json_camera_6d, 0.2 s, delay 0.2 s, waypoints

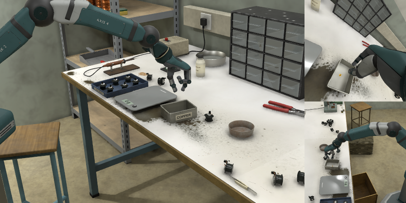R 99 -49 1461, 3 92 40, 97 -12 22, 5, tips 15 32 124, 16 61 125, 6 44 74. Camera 656, -5 -91 -40
{"arm": {"position": [0.099, -0.049, 1.461], "rotation": [-0.247, -0.380, 0.891, 0.969, -0.124, 0.216], "gripper": 0.005, "thumb": [0.015, 0.032, 0.124], "index": [0.016, 0.061, 0.125], "middle": [0.006, 0.044, 0.074]}}

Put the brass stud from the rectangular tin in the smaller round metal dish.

{"arm": {"position": [0.100, -0.032, 1.468], "rotation": [-0.251, -0.376, 0.892, 0.968, -0.124, 0.220], "gripper": 0.006, "thumb": [0.016, 0.032, 0.124], "index": [0.015, 0.062, 0.125], "middle": [0.006, 0.043, 0.074]}}
